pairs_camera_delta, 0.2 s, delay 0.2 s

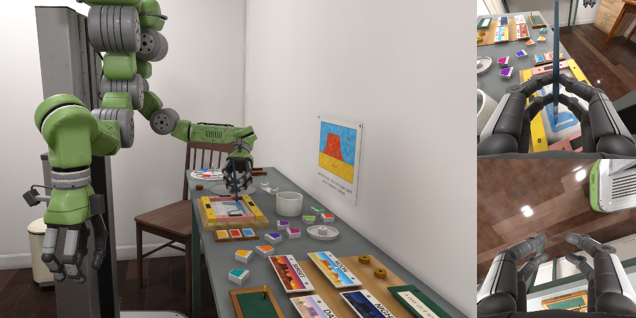R -279 190 634, -1 98 20, 16 -20 97, 30, tips 18 -23 147, 18 22 146, -18 23 147, -18 -23 147. L -10 82 1173, -14 66 -74, -99 -4 15, 3, tips 19 8 146, 18 -11 145, -18 -10 145, -18 9 146. Base. Camera 413, 1 -98 -20

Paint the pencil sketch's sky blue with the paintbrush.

R: position x=+0 y=+0 z=+0 grip=-1 index index_x=+0 index_y=+0 index_z=+0 middle middle_x=+0 middle_y=+0 middle_z=-1 ring ring_x=+0 ring_y=+0 ring_z=-1 | L: position x=-38 y=+2 z=-7 rotation rx=-0.1 ry=+0.0 rz=+0.1 grip=-3 thumb thumb_x=-1 thumb_y=-25 thumb_z=-15 index index_x=+0 index_y=+37 index_z=-26 middle middle_x=+0 middle_y=+35 middle_z=-23 ring ring_x=+0 ring_y=-35 ring_z=-24
